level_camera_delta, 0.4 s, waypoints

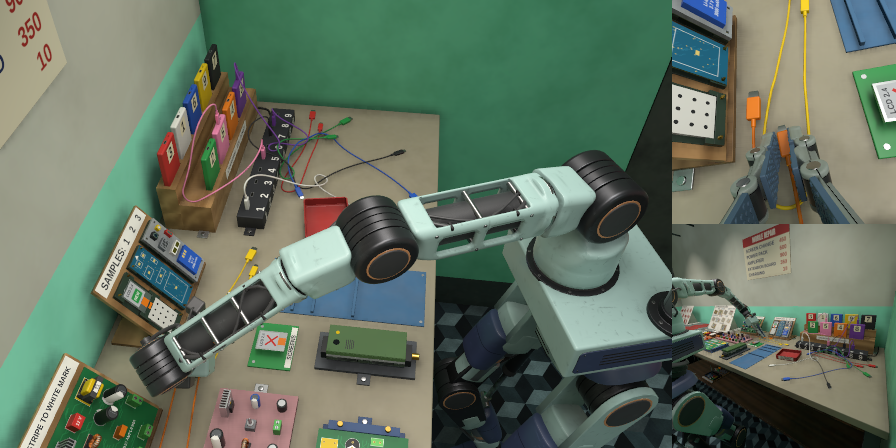R -243 1011 693, 1 77 64, 100 0 -2, 11. Base. Camera 1044, 0 71 71, 100 0 0

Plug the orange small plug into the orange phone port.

R502474502500500501489 B500500500
